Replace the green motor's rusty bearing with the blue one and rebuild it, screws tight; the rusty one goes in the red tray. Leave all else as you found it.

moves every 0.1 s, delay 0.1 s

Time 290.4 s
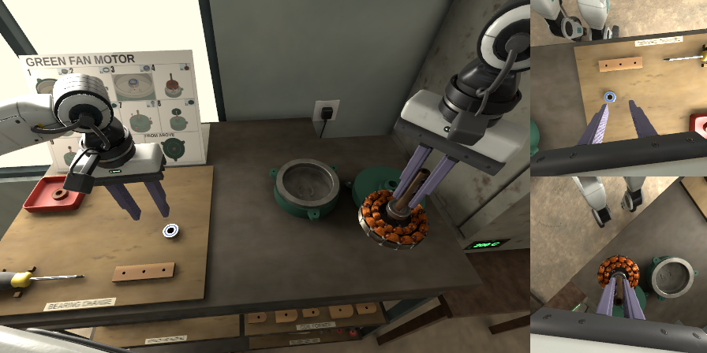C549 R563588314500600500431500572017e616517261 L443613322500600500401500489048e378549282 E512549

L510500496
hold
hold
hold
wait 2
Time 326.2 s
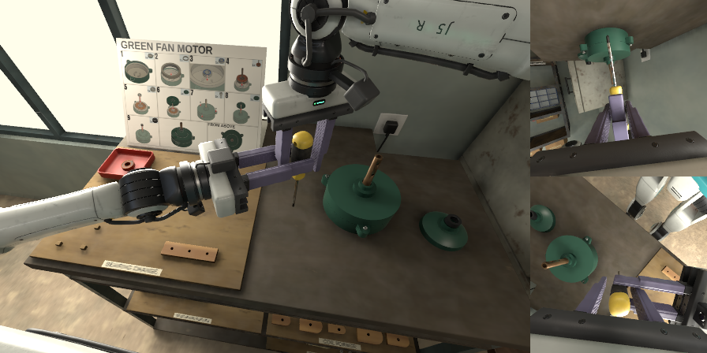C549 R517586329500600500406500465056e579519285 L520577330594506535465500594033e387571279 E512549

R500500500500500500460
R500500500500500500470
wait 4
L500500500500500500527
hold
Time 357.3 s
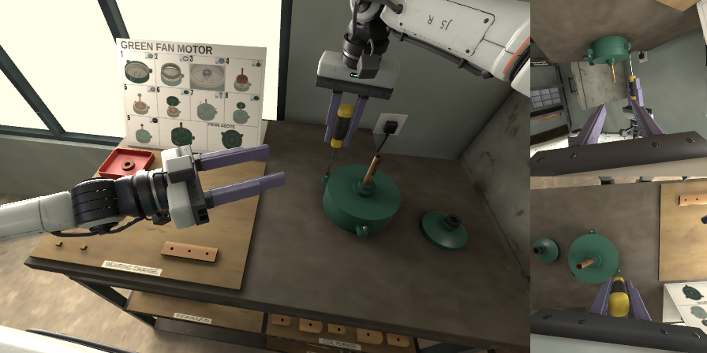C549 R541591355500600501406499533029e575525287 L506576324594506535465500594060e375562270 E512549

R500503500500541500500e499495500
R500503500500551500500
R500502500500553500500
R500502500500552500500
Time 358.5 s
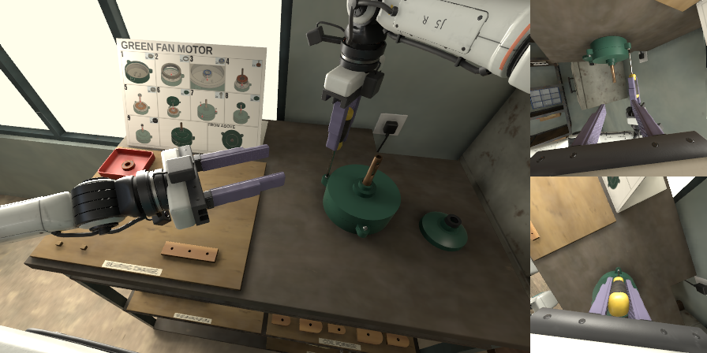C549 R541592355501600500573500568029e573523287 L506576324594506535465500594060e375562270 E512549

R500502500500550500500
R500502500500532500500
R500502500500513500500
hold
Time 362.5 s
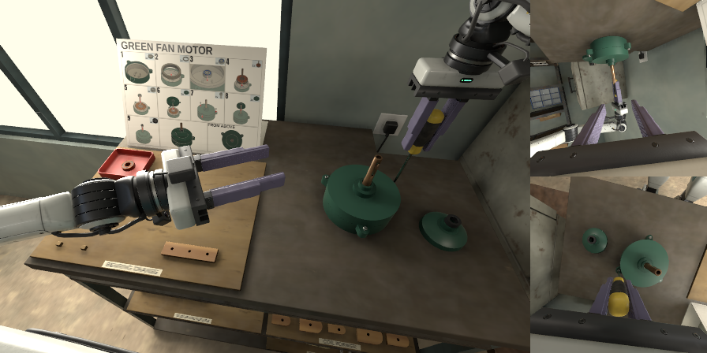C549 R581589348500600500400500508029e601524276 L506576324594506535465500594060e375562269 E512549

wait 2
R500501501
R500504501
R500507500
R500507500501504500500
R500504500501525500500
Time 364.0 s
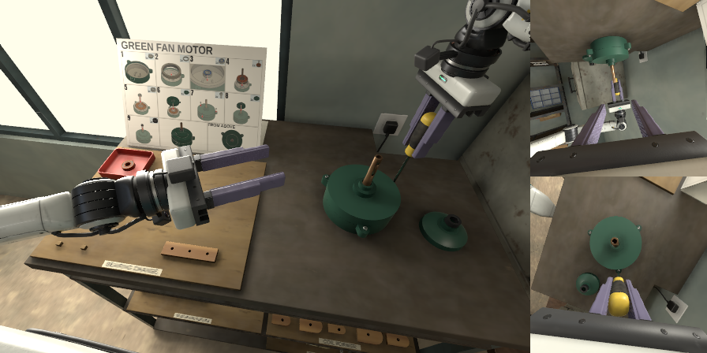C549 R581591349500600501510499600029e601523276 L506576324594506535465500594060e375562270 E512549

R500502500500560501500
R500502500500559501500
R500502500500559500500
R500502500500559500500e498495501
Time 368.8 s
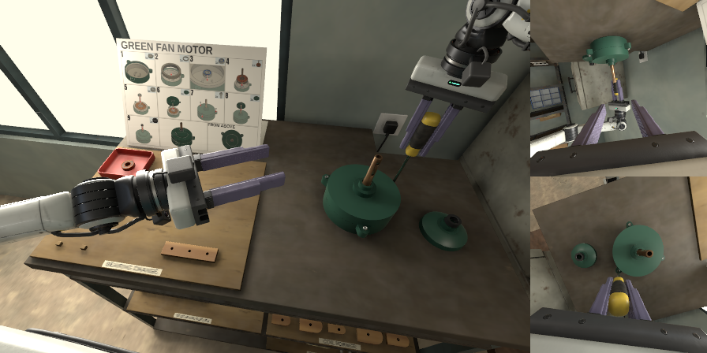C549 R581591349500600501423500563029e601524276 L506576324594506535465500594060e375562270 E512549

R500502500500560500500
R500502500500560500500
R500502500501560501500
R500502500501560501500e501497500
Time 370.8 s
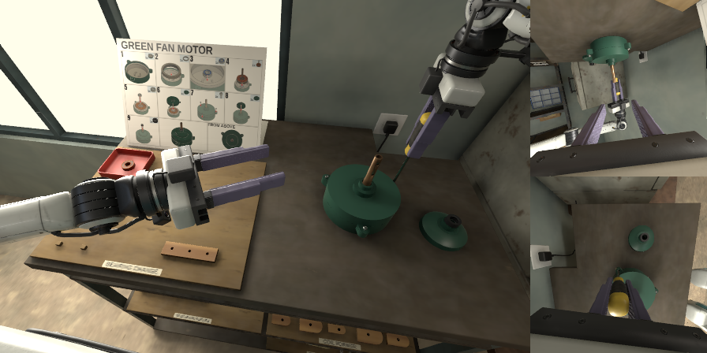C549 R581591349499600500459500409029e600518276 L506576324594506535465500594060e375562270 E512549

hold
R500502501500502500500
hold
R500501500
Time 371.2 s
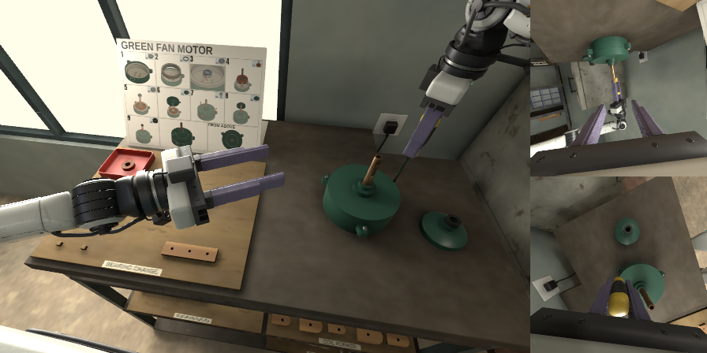C549 R581591349500600500433500426029e599517276 L506576324594506535465500594060e375562270 E512549

R500498500
R500494500500495500500
R500494500500475500500
R500497500500453500500
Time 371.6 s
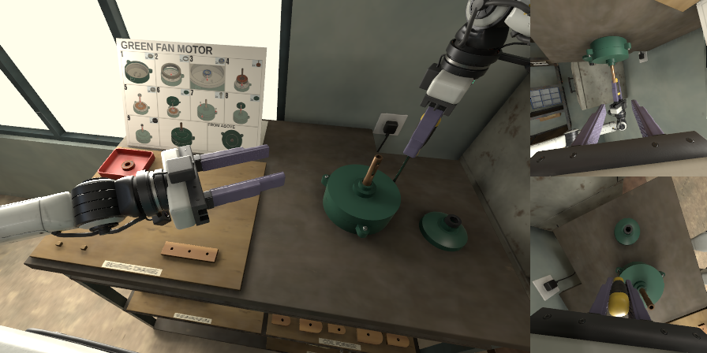C549 R581590348500600500435500424029e599517276 L506576324594506535465500594060e375562269 E512549

R501500500500442500500
R500500500500441500500
R500500500500441500500
R500499500501441500500
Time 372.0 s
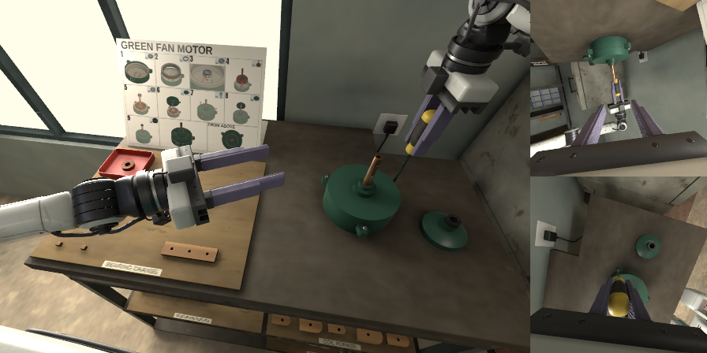C549 R581590348499600500507500400029e599519276 L506576324594506535465500594060e375562269 E512549

R500500500501441500500
R500500500500440500500
R500500500500440499500e500501500
R500499500500441500500
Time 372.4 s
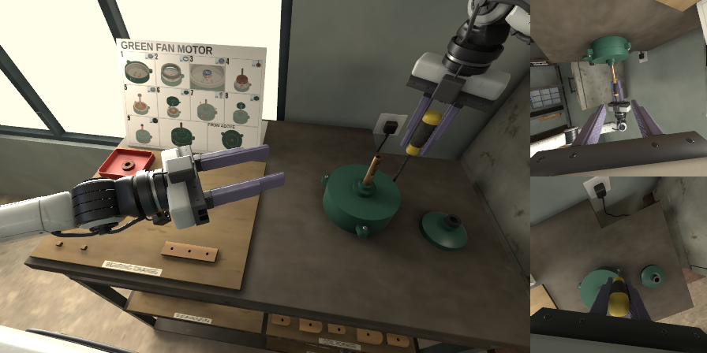C549 R581590348500600500582500443029e600520276 L506576324594506535465500594060e375562270 E512549

R500499500500441500500
R500500500500441500500
R500500500500441500500
R500500500500441500500
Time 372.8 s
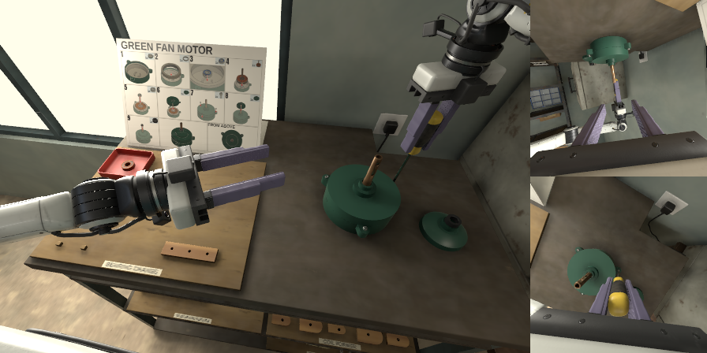C549 R581590348500600500596500528029e600521276 L506576324594506535465500594060e375562269 E512549

R500500500500440500500
R500500500500440500500
R500500500500441500500e500499500
R500500500500441500500
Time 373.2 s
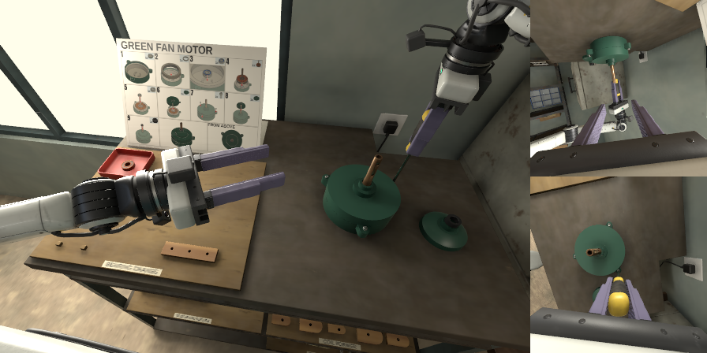C549 R581590349500600500527500596029e601523276 L506576324594506535465500594060e375562269 E512549

R500499500500440500500
R500500500500441500500
R500500500500441500500
R500501500500445499500
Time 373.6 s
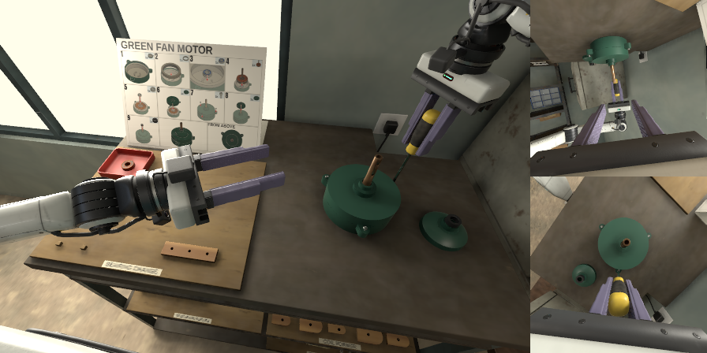C549 R581589349499600501452499588029e601523276 L506576324594506535465500594060e375562270 E512549

R500503500500465499500
R499506500500491500500
R500505500500523500500
R500503500500547500500
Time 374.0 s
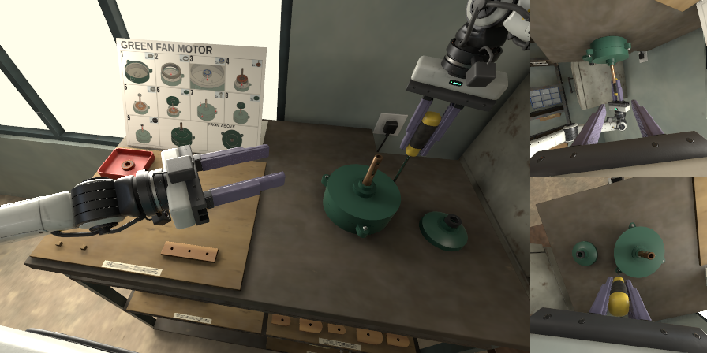C549 R581591349500600501415500553029e601525276 L506576324594506535465500594060e375562270 E512549

R500502500500557501500
R500502500500560501500e500497500
R500502500500560500500
R499502500500560500500
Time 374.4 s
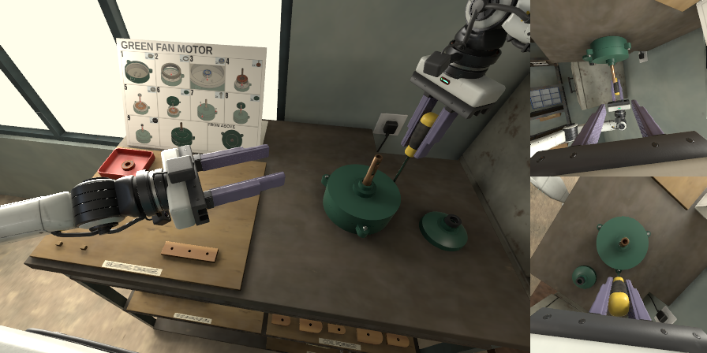C549 R581591349500600500488500599029e601524276 L506576324594506535465500594060e375562270 E512549

R500502500500560500500
R500502500500560501500
R500502500501559501500
R500502500501559500500e500496500
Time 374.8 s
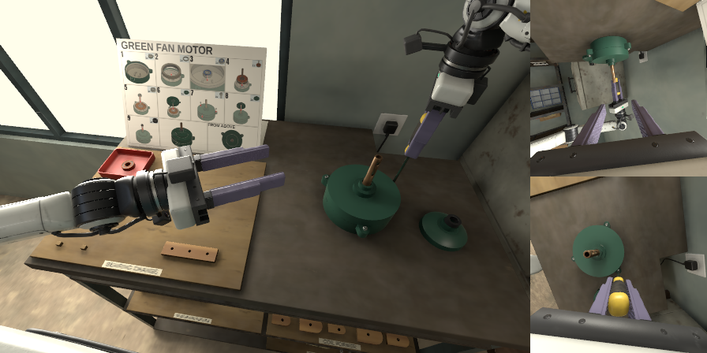C549 R581591349501600500561500579029e601523276 L506576324594506535465500594060e375562270 E512549

R500502501500560500500
R500502501500560501500
R500502500501560501500
R500502500501560500500
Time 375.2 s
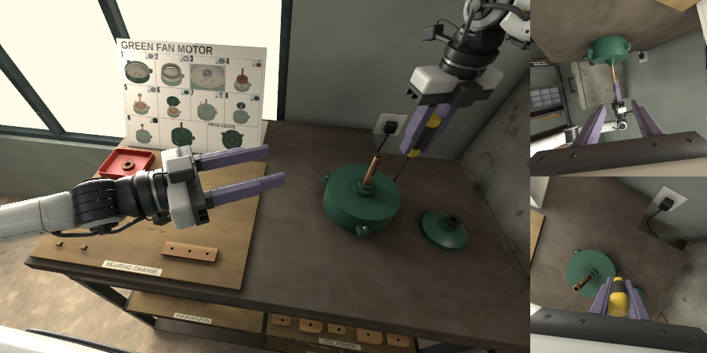C549 R581591349500600499600500502029e600522276 L506576324594506535465500594060e375562270 E512549

R500502501500560500500
R500502501500559500500e498494500
R500502500500559500500
R500502500500560500500
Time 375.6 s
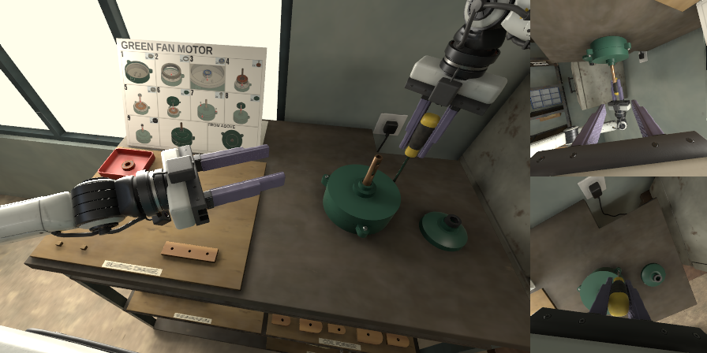C549 R581591348500600500564500423029e600520276 L506576324594506535465500594060e375562270 E512549

R500502501500560500500
R500502501500559500500
R500502500500559500500
R500502500500556500500
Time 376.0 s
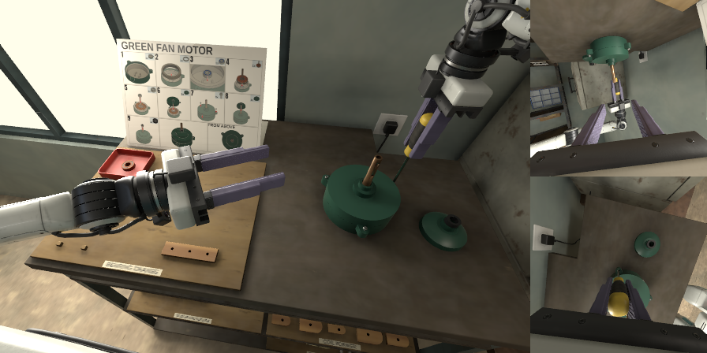C549 R581592349499600500469500405029e600519276 L506576324594506535465500594060e375562270 E512549

R500502500500535500500
R500502500500512500500
R500502500500502500500
hold
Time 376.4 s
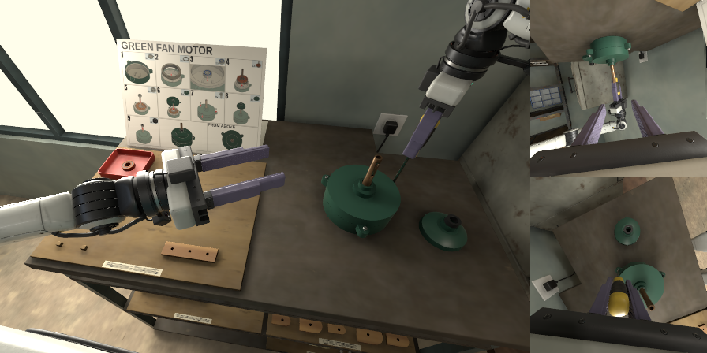C549 R581592349500600500433500426029e600518276 L506576324594506535465500594060e375562270 E512549

R500501500
R500498500
R500494500500495500500
R500494500500475500500
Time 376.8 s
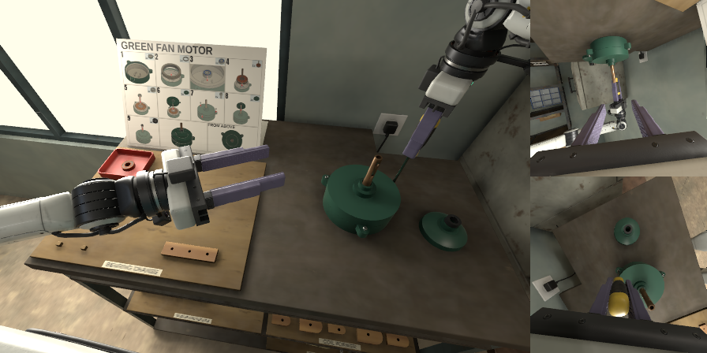C549 R581591348500600500433500426029e600518276 L506576324594506535465500594060e375562269 E512549

R500497500500453500500
R500500500500443500500
R501500501500441500500
R500499500500441500500e500501499
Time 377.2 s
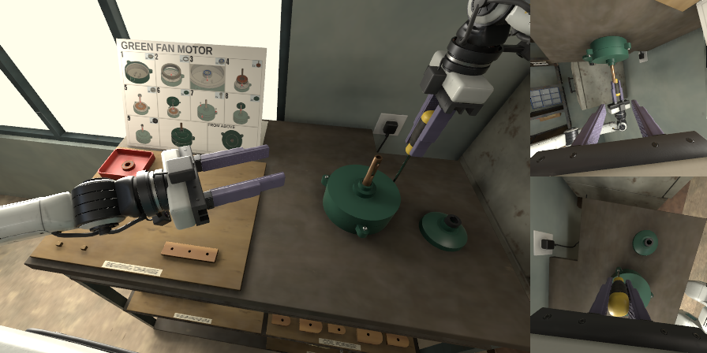C549 R581590348499600500507500400029e600519276 L506576324594506535465500594060e375562269 E512549

R499500500501441500500
R500500500501440500500
R501500500500440499500
R500500500500441499500
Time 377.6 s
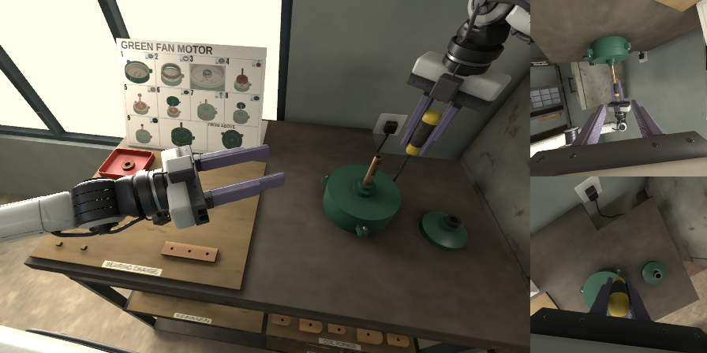C549 R581590348500600500576500434029e600520276 L506576324594506535465500594060e375562270 E512549

R499499500500441500500
R500500500500441500500
R501500500500441500500
R500500500500440500500
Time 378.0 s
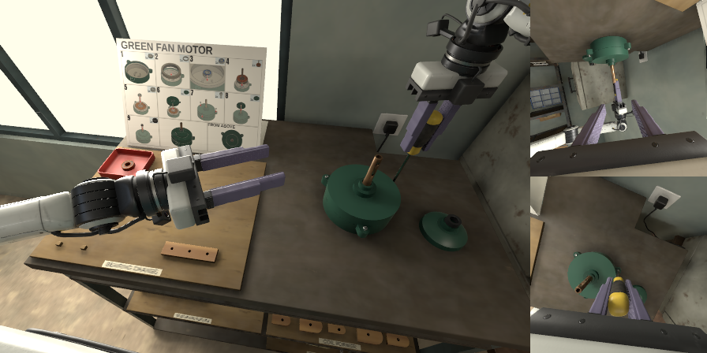C549 R581590349501600500598499517029e600521276 L506576324594506535465500594060e375562270 E512549

R500500500500440500500e500500501
R500500500500441500500
R500499501500441500500
R500500500500441500500
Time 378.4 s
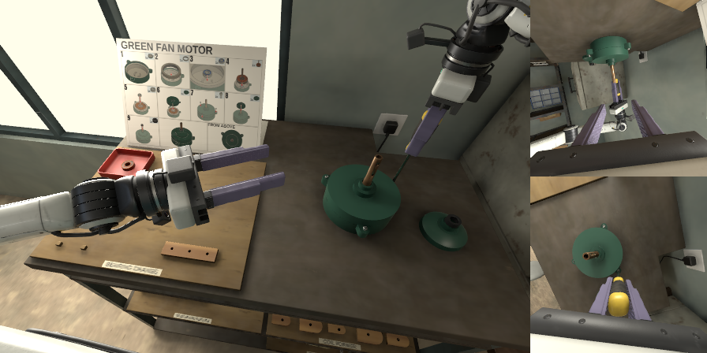C549 R581590349500600501548499588029e601522276 L506576324594506535465500594060e375562270 E512549

R500500500500441500500
R500499500500440500500
R500500500500440499500
R500500500500441499500
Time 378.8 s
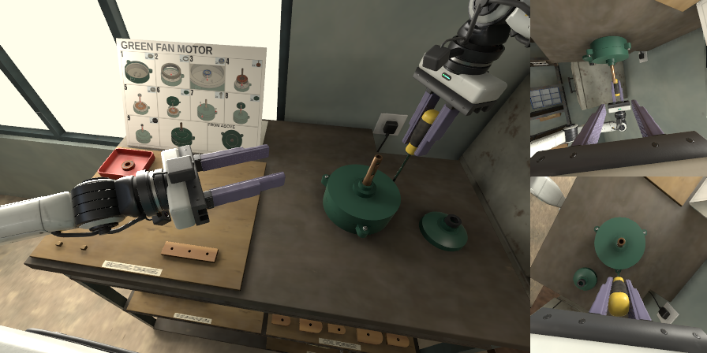C549 R581590349500600501461499592029e601524276 L506576324594506535465500594060e375562270 E512549

R500500500500445500500
R500504500500465500500
R500507500500492500500
R499505500500523500500
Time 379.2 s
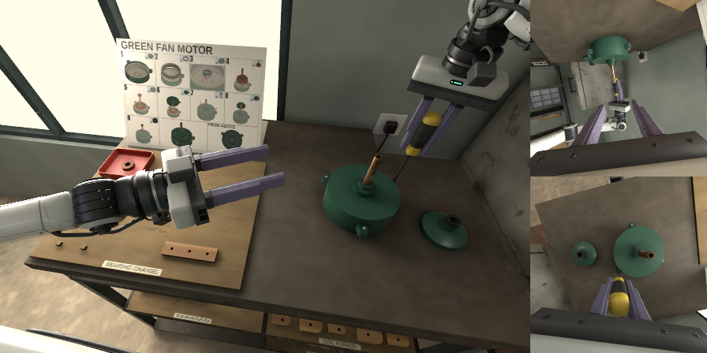C549 R581591349500600501414499552029e602525276 L506576324594506535465500594060e375562270 E512549

R499503500500547500500e499495500
R500502500500557500500
R500502500500560500500
R500502500500560501500
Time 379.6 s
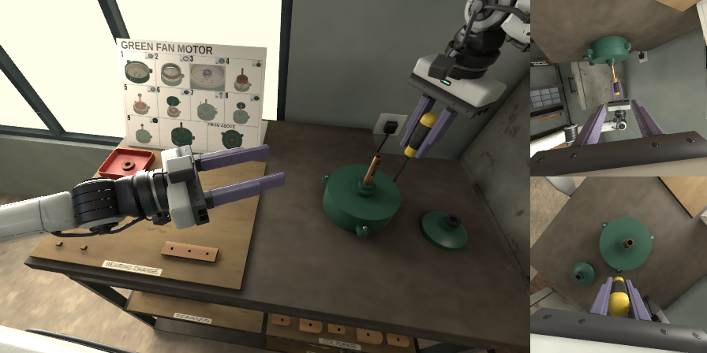C549 R581591349500600501466500594029e601524276 L506576324594506535465500594060e375562270 E512549

R500502500500560501500
R500502500500560500500
R499502500500560500500
R500502500501560500500
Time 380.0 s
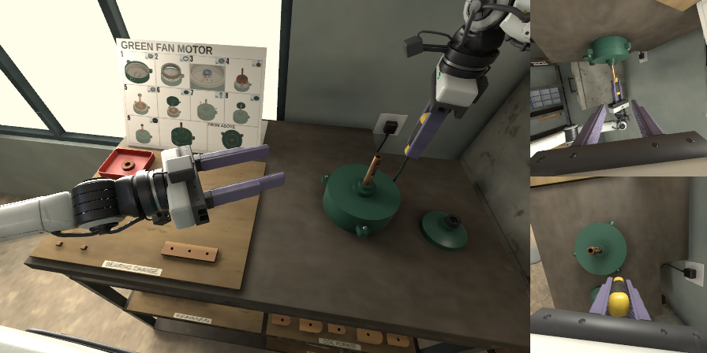C549 R581591349501600500561499579029e601523276 L506576324594506535465500594060e375562270 E512549

R500502500501560501500
R500502501500560501500
R500502501500560501500e499495499
R500502500500560500500
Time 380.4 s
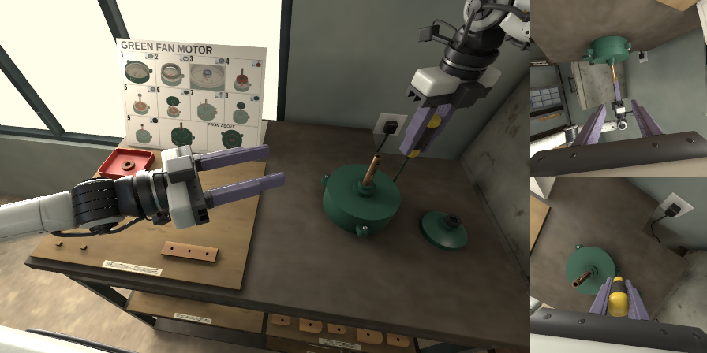C549 R581591349500600499599500513029e600523276 L506576324594506535465500594060e375562270 E512549

R500502500501560500500
R500502500500559500500
R500502501500559500500
R500502501500560500500
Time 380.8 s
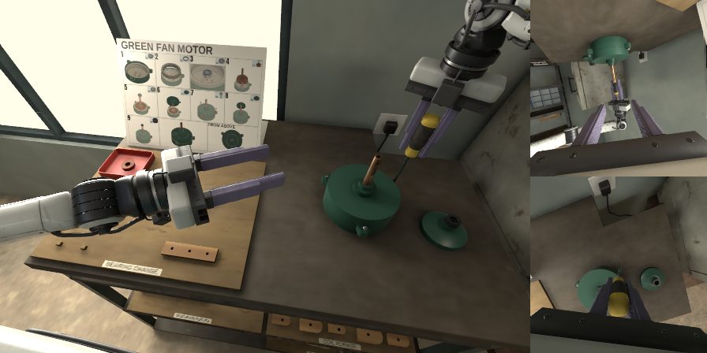C549 R581591348500600499564500423029e600521276 L506576324594506535465500594060e375562270 E512549

R500502501500560500500
R500502500500560500500
R500502500500559500500
R500502500500559500500
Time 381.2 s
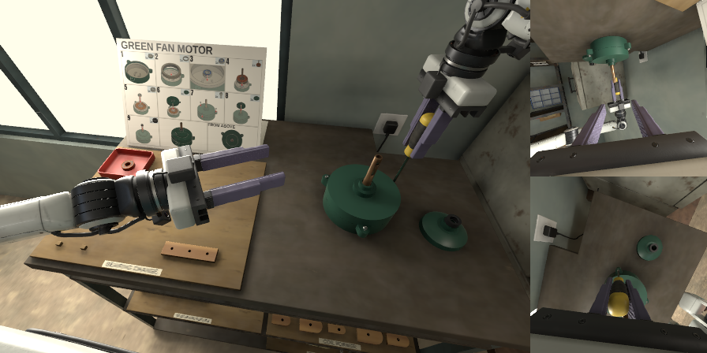C549 R581591349499600500491500400029e600520276 L506576324594506535465500594060e375562270 E512549

R500502500500556500500e499494499
R500502500500535500500
R500502500500513500500
hold
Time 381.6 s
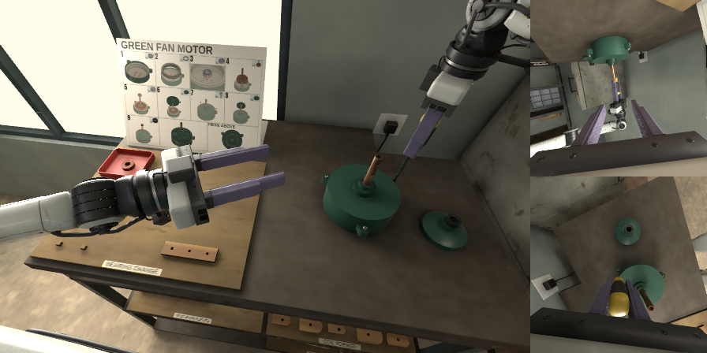C549 R581591349499600500433500426029e600518276 L506576324594506535465500594060e375562270 E512549

hold
R500498501
R500494501500495500500
R500494500500475500500
R500497499500453499500
